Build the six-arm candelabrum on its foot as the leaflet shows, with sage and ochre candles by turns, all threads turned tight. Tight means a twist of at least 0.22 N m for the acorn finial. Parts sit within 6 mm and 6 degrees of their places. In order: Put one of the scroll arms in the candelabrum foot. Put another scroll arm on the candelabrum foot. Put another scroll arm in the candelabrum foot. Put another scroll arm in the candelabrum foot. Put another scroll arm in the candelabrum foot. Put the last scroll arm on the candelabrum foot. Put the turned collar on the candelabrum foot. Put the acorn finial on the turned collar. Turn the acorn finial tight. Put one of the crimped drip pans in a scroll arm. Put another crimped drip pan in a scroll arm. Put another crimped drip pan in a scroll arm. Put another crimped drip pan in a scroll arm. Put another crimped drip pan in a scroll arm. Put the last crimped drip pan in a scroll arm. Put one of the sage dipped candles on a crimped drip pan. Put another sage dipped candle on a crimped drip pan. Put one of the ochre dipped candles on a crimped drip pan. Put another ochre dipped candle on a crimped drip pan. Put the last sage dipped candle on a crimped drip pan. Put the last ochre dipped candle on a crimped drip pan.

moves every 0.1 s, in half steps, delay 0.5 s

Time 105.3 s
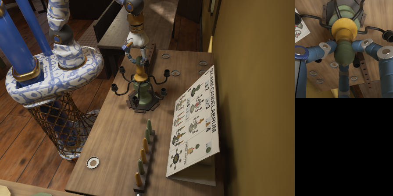C547 R483631431500600500451500587027t500479645i519511645m482510646e417535464

R498504499502624501500
R498504499500624500500
R498504499500622500500
R498504499500622500500
R496504498502624501500i484492492m513492494
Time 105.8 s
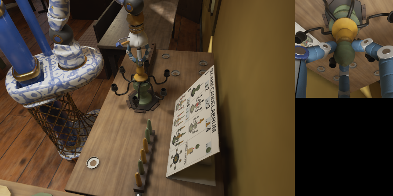C547 R483631431500600500499500600027t500479645i519511645m482511646e418536467

R497504501502624501500
R497504501500624500500
R497504501500624500500e512506524
R497504501500622500500
R497504501502622501500
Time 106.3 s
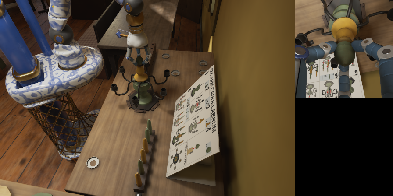C547 R483631431501600500589499546027t500479645i520511645m483511646e419536469

R497504501502624501500
R499504502500624500500
R499504502500624500500
R499504502500622500500
R499504502500622500500
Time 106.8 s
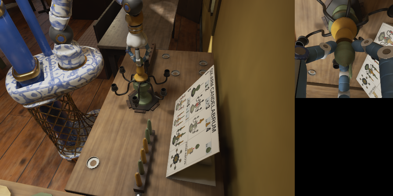C547 R483631431501600500581499442027t500479645i519511645m482511646e421537474

R500504500500624500500e526520541
R500504500500624500500
R502504501500624500500i483493492m512492494
R500504500500624500500
R501504498500624500500
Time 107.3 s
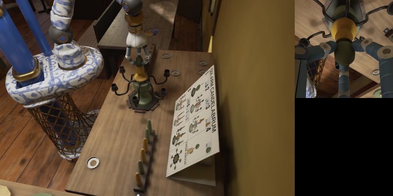C547 R483631432501600500485501401027t500479645i520511645m483511646e424539480

R501504498500614500500
R500504500500574500500
R500504500
hold
Ri484491492m514494494
